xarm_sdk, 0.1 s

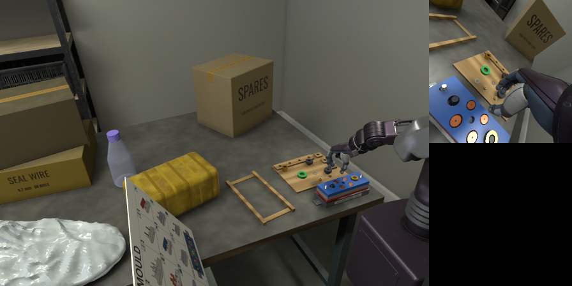R 518 -143 85, 1 3 -100, 94 33 2, 32, tips 13 17 105, 20 62 105, 5 61 105, -8 34 55, -18 33 50. Base. Camera -256 405 741, 84 -14 -52, -20 -98 -7
arm.set_servo_cartesian([518.0, -143.0, 84.6, 179.1, -1.5, 109.5])
arm.set_gripper_position(338)
arm.move_thumb(12.8, 16.5, 104.9)
arm.move_index(19.7, 61.8, 105.3)
arm.move_middle(5.3, 60.6, 105.1)
arm.move_ring(-8.4, 34.2, 55.2)
arm.move_little(-18.0, 32.7, 49.8)
base.move(0.0, 0.0, 0.0)

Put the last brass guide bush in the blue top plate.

arm.set_servo_cartesian([556.9, -101.7, 76.1, 179.2, -1.0, 106.0])
arm.set_gripper_position(328)
arm.move_thumb(12.9, 16.9, 104.7)
arm.move_index(19.6, 61.7, 105.3)
arm.move_middle(5.2, 60.9, 105.1)
arm.move_ring(-8.4, 34.2, 55.3)
arm.move_little(-17.9, 33.2, 49.8)
base.move(0.1, 0.0, 0.0)
